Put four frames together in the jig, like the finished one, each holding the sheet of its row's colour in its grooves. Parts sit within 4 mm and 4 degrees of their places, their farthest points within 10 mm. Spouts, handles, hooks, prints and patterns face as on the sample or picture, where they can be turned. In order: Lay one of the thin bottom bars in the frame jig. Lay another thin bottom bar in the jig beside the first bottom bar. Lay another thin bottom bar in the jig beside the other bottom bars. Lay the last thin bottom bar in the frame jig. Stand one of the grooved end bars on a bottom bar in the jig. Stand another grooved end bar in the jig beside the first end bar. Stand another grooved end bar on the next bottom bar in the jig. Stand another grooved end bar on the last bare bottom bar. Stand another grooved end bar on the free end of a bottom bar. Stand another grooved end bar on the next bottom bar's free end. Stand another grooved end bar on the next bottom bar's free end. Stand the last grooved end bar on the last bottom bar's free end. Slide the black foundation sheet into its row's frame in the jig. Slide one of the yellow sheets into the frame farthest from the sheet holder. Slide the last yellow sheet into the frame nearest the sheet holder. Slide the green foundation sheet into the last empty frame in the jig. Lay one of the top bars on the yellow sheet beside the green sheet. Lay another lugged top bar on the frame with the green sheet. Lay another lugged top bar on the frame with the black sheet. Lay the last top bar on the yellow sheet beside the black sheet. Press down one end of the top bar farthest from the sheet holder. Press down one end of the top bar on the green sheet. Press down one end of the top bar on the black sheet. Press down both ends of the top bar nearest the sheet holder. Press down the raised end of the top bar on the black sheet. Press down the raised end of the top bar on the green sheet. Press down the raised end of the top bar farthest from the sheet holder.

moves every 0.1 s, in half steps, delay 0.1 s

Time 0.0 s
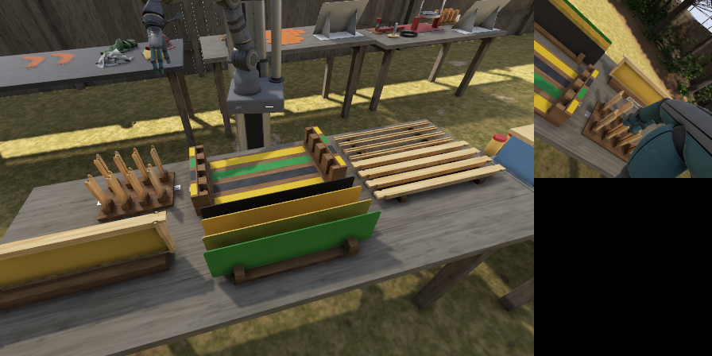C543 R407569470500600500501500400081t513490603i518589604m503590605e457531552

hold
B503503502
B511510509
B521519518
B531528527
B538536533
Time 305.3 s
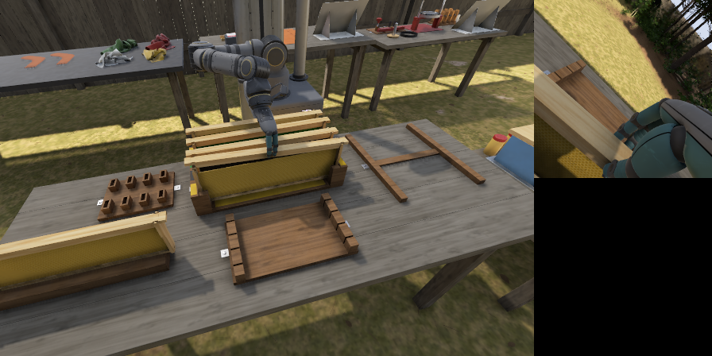C543 R497603392502600495520495402023t509526606i518561608m501561610e439566480

R498508498
R498514500
R500518500
R500518500
R500514500
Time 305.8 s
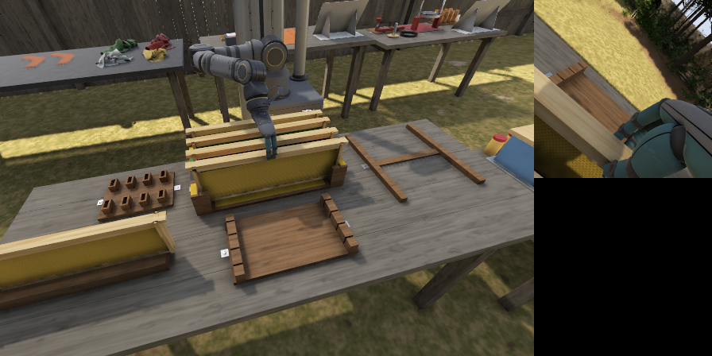C543 R497605392507600497520496402023t509526606i518561608m501561610e438568480

hold
R500508500502500500500
R500506498
hold
hold
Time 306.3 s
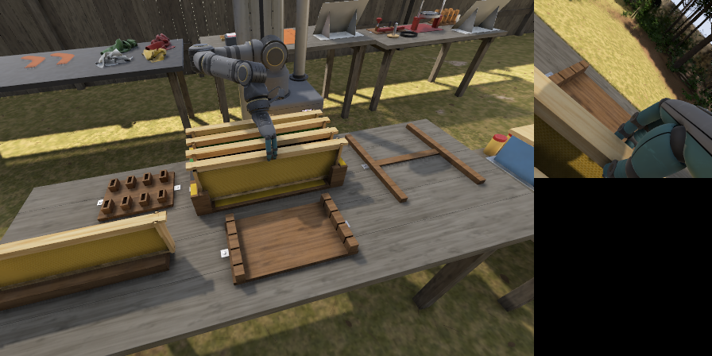C543 R497606392507600497520496402023t509526606i519561607m501561610e438568480

R500496500
R500488500
R500480500
R500476498
R502480498
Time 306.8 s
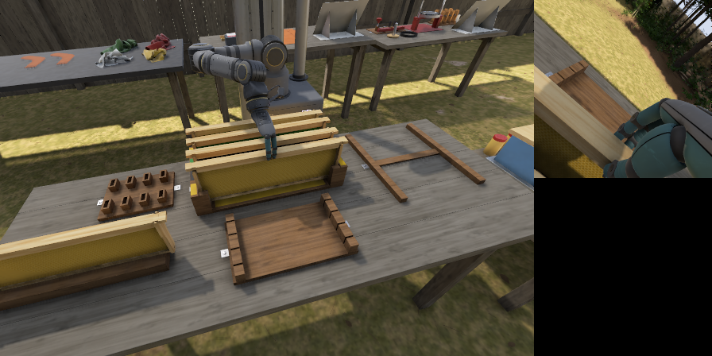C543 R497605392507600498520497402023t509526606i518561607m501561610e438567480

hold
hold
hold
hold
R498502500498502498500e497514505
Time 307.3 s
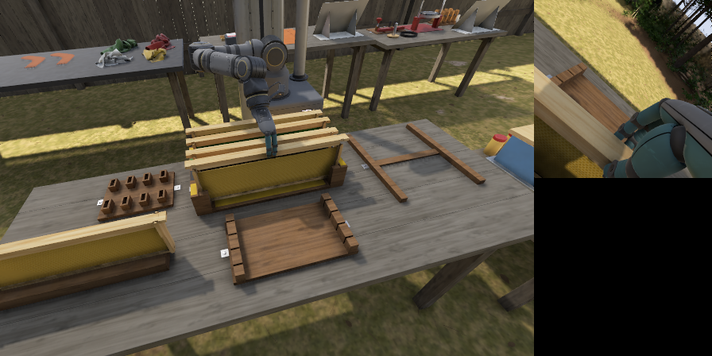C543 R497603392507600498520497402023t509526606i518561607m501561610e439566480

R498506500499502496500
R498512500
R500516500
R500520500
R500518500
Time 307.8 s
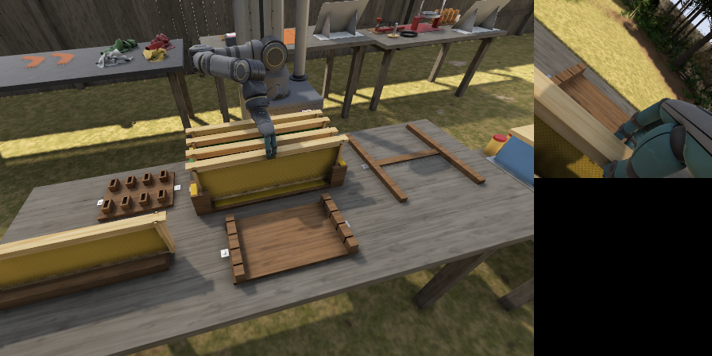C543 R497605392508600497519496402023t509526606i518561607m501561610e438569481

R500514500
hold
hold
hold
hold
R500498498
